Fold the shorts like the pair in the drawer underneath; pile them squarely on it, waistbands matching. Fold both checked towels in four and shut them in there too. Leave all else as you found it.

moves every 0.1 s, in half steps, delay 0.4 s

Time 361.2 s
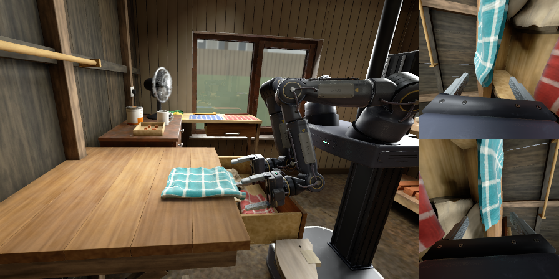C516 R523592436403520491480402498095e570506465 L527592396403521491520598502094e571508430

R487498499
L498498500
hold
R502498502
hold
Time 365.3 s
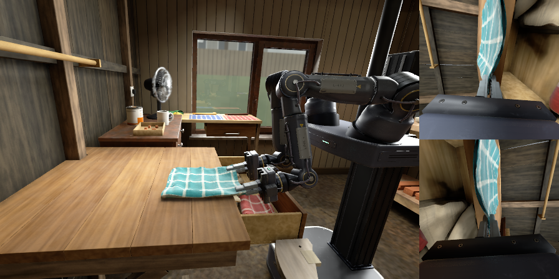C516 R520588435403521491479402498002e572501461 L523588395403521491521598502006e571504428

hold
hold
hold
hold
hold
hold
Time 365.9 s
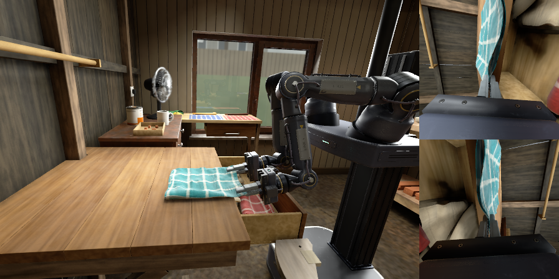C516 R520589435403521491480402498002e572501461 L524589396403521491521598502003e571504428

R502490502499500496500 L502490500500500498500
R506480501498500492500 L504480501501500494500
R509470502500500490500 L509470502500500490500
R509464502501500487500 L511464502499500488500
R509460502501500487500 L508460500501500487500
R509460502501500487500 L509460502501500487500
R509460502501500487500 L509460502501500485500
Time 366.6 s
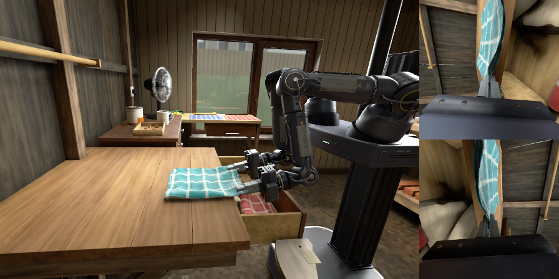C516 R521584435404526491474404498002e572496463 L525584396404526491526597502003e571498429

R509458502501500485500 L509458502501500485500
R508460500501500485500 L508460500501500487500
R508460500501500487500 L508460500501500487500
R509460502501500487500 L508460500501500487500
R507458503501500487500 L507458503501500487500
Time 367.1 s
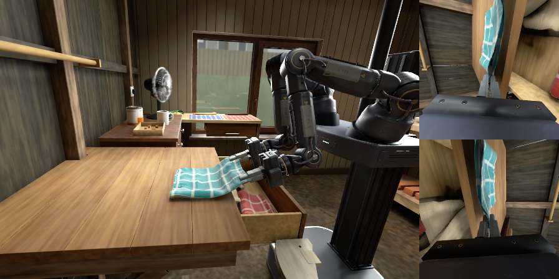C516 R523574436408538491462408497002e572480468 L527574396408538491538593503003e575482431

R506460501501500487500 L507460503501500485500
R506460501501500485500 L506460501501500485500
R508460500501500485500 L508460500501500487500
R509460502501500487500 L508460500501500487500
R509460502501500487500 L509458502501500487500
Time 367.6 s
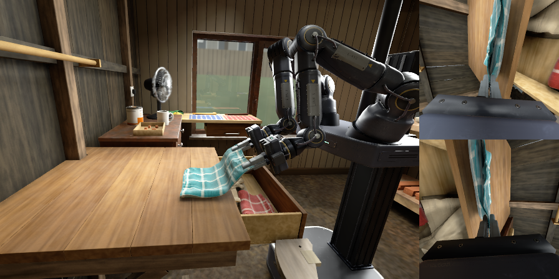C516 R524564436413549492452413496002e574466474 L528564396413549492549587504003e581464430

R509460502501500487500 L509458502499500488500
R508456500500500490500 L509458502500500490500
R509456502500500492500 L509458502500498490500
R509454502502500489500 L508454500502498489500
R511454502502500489500 L509452502502500489500
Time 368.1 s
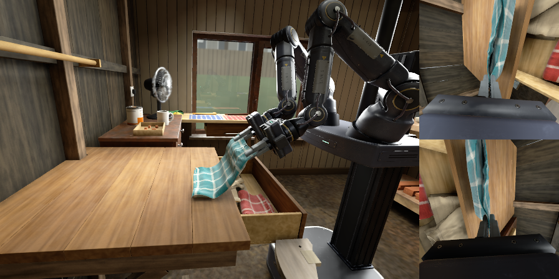C516 R526554436419558492442419495003e579454482 L530554396419557492557582505003e592448427

R510454500500500490500 L510456500500500492500
R511458502500500492500 L511458502500500492500
R511460502500500492500 L511460502500500490500
R513462503502500489500 L513460503502500489500
R515468503502500489500 L517468502502500489500
